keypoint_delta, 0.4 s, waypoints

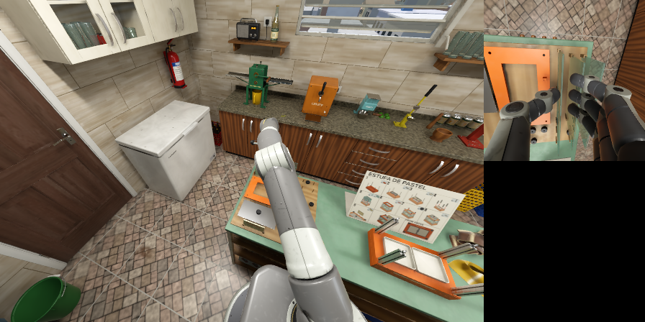R 156 746 736, 5 99 12, 37 -13 92, 14, tips 0 -19 176, 30 18 178, 0 17 178, -30 18 178. Base. Camera 934, 0 72 70, 100 0 0

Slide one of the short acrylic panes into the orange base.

R500531495498500501501498509t500500500i500500499m500500500r500500500 B500500500
